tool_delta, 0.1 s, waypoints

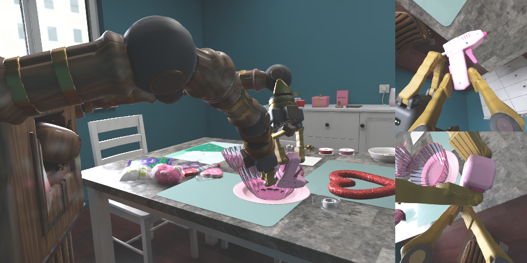R 164 245 728, 28 78 55, 19 52 -83, 5. L 218 194 721, 4 92 -38, 96 7 27, 30. Camera 1152, -1 16 99, 100 5 0

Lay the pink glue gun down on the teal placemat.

R501500501500500500512 L498497500501500499470
